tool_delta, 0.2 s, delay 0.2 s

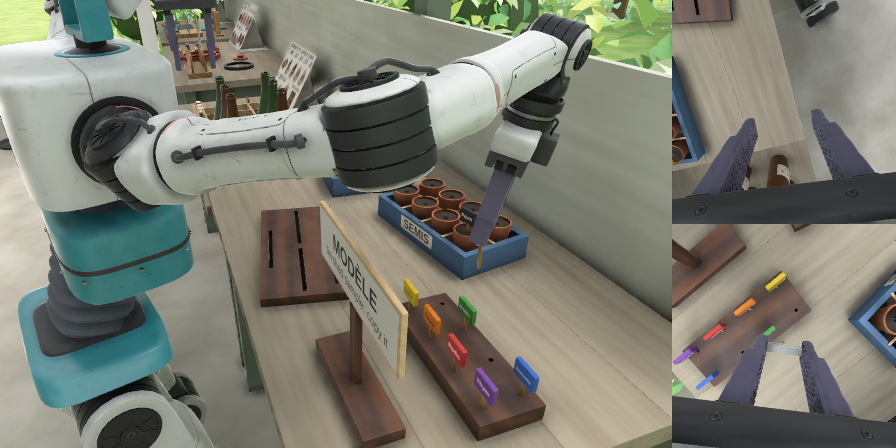R 205 364 637, -18 98 9, 46 0 89, 39. L -327 240 1201, 0 100 0, -98 0 -22, 65. Base. Camera 563, -1 49 87, 100 2 0

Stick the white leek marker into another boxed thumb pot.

R529543496491500534490 L500500500 B500500500
